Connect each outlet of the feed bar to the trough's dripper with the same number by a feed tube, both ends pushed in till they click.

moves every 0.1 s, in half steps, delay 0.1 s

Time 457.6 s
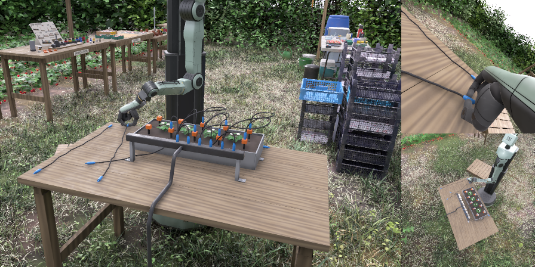C522 R404679718497600501401496517000t522542628i525567631m508554576r487551567e494626781

R519500565498516484500
R519516565497518484500
R515524554493518486500
R512526540493516487500
R508522529495514491500
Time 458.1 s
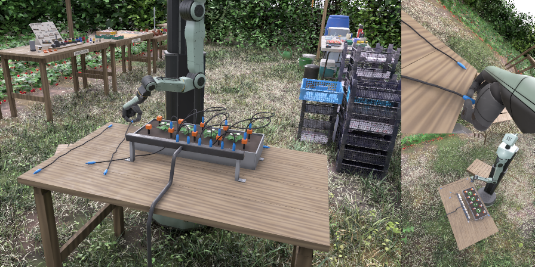C522 R408680733511599497406511531000t522542628i525567631m508554575r487551567e498626784

R505512515496508495500
hold
hold
hold
hold
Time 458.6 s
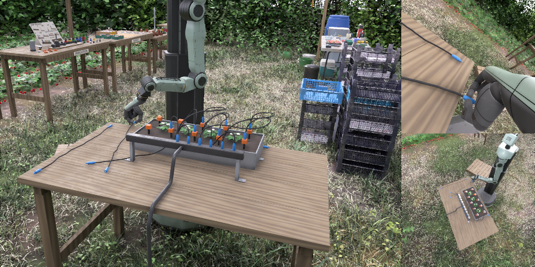C522 R410683737515599493409516537000t522542628i525567631m508554575r487551567e500626785

hold
hold
R497508499
R497516499
R500516500t502507497r500501500
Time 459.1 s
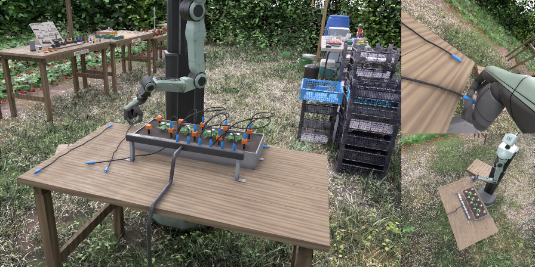C522 R410684737515599494408516537000t522542628i525567631m508554575r487551567e500626784

R500510500
R503508501
R503510501
R502512499
R501510497
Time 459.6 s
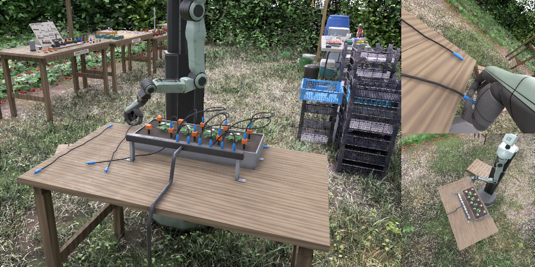C522 R410687737515599494408516537000t522542628i525567630m508554575r487552567e500625785

R501510497
R501510497
R501508497
R501506497
hold
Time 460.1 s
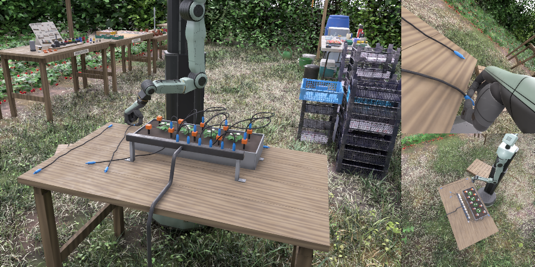C522 R410688737514599493408516537000t522542628i525567630m508554575r487552567e500625785

hold
hold
hold
R501508497t503513494i503487493m500500502r500499501
R501510497t504521490i504481488r500499502
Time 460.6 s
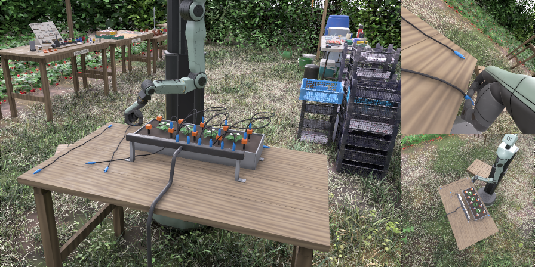C522 R410688737514599493408516537000t522542628i525567630m508554575r487552567e500625785

R501512497t504523488i503478485m500500501r500500501
R501514497i501477484m500500499
R502516499t507521489r500501499
R503514501502500499500i504478485
hold
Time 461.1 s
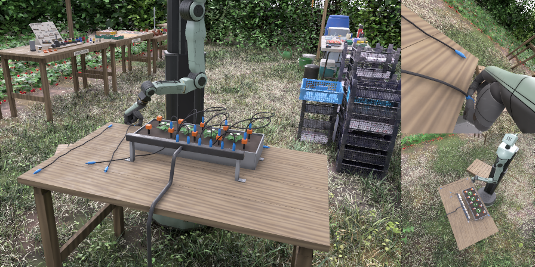C522 R410690736514599493408516537000t519544626i525567630m508554576r487552568e500625785

R503510503
R505500509
R507486514
R507468514
R505452509
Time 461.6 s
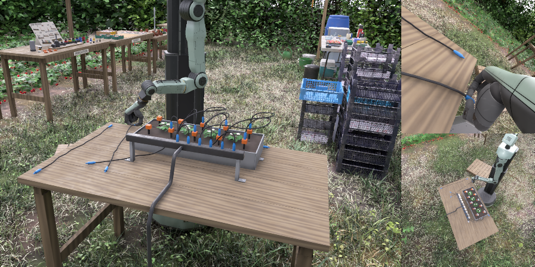C522 R410688738514599493408516537000t519544627i525567631m508554576r487552568e501625785

R503446497497494497500t508521489i505477484
R501450485493486492500
R501450472488476491500
R502448463484470491500
R504444456478464491500
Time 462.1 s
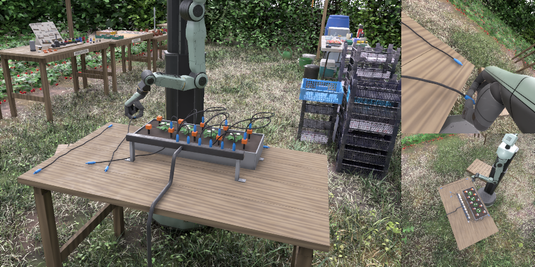C522 R412674735519598490406521526000t521544627i525566631m508554576r487552568e501625784

R505440449473462490500
R506440445473462490500
R505440441473460490500
R505442437473460488500
R507442436471462489500
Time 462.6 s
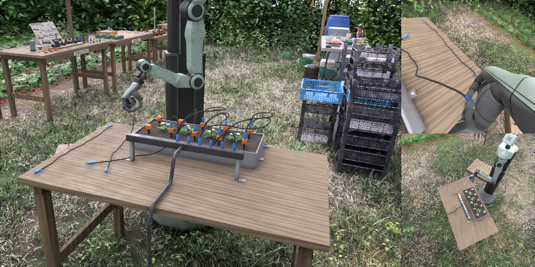C522 R414658721533592478406531485000t521544627i525566631m508554576r487552568e494626779

R507444436470462487500
R507444436472462487500
R506446434474462486500
R508448432473462484500
R509448429473462484500
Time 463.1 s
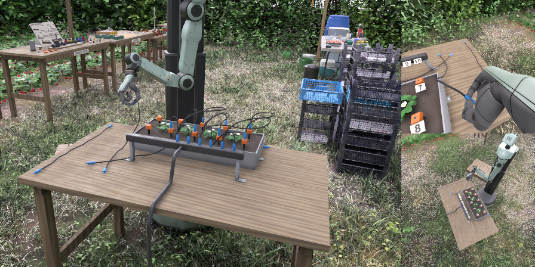C522 R417642702553580472423531445000t521544627i525566631m508554576r487552568e478625772

R510450426475462483500
R513456423476462481500
R514464419476462481500
R517478416478462480500
R521494416480462479500
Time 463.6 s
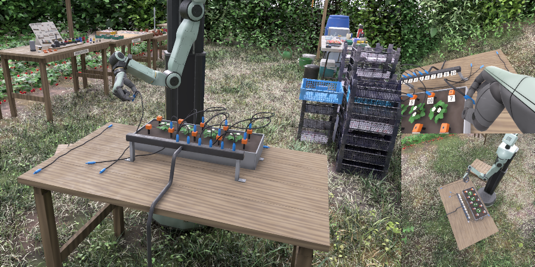C522 R421628682574564479455525414000t521543627i525566631m508554576r487552568e460620760

R524510424483466483500
R525520434486470484500
R525526445486472486500
R522530454490474489500
R520532461492476490500
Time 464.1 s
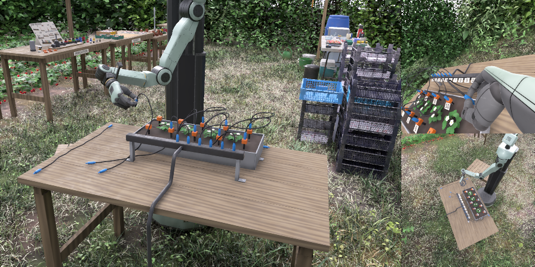C522 R428629665587550496487516402000t522543627i525566631m508554576r487552568e447611746

R518532466492480490500
R513530476493482492500
R509530484494484496500
R508530487494486496500t507522489i506478483
R507532489495488498500
